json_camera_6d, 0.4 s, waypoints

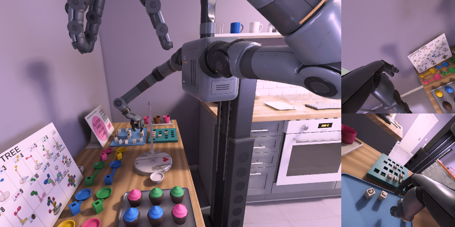R -229 113 1214, 4 95 31, 98 3 -22, 17, tips 17 23 123, 26 69 125, 6 44 75, -13 40 67. L -64 -108 261, 3 95 31, 97 -10 21, 96, tips 17 13 122, 29 -106 123, 6 -107 125, -18 -107 121. Base. Camera 549, -3 -95 -31
{"right": {"position": [-0.229, 0.113, 1.214], "rotation": [0.215, -0.308, 0.927, 0.976, 0.031, -0.216], "gripper": 0.017, "thumb": [0.017, 0.023, 0.123], "index": [0.026, 0.069, 0.125], "middle": [0.006, 0.044, 0.075], "ring": [-0.013, 0.040, 0.067]}, "left": {"position": [-0.064, -0.108, 0.261], "rotation": [-0.233, -0.298, 0.926, 0.972, -0.101, 0.212], "gripper": 0.096, "thumb": [0.017, 0.013, 0.122], "index": [0.029, -0.106, 0.123], "middle": [0.006, -0.107, 0.125], "ring": [-0.018, -0.107, 0.121]}, "base": [0.000, 0.000, 0.000]}

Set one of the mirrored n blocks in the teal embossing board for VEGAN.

{"right": {"position": [-0.295, 0.128, 1.217], "rotation": [0.161, -0.311, 0.937, 0.986, 0.019, -0.163], "gripper": 0.017, "thumb": [0.017, 0.023, 0.123], "index": [0.026, 0.068, 0.125], "middle": [0.006, 0.044, 0.075], "ring": [-0.013, 0.040, 0.066]}, "left": {"position": [-0.064, -0.107, 0.261], "rotation": [-0.233, -0.299, 0.925, 0.972, -0.101, 0.212], "gripper": 0.096, "thumb": [0.017, 0.013, 0.122], "index": [0.029, -0.106, 0.123], "middle": [0.006, -0.107, 0.125], "ring": [-0.018, -0.107, 0.121]}, "base": [0.000, 0.000, 0.000]}
